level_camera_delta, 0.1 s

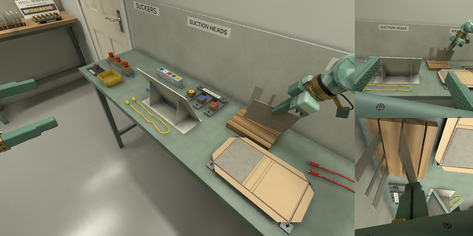R 328 378 414, -32 88 35, -48 17 -86, 1. L -269 214 254, 75 7 65, 64 17 -75, 110. Base. Camera 540, 0 71 71, 100 0 0

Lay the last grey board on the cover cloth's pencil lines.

R502496475511484500499 L500500500 B500500500
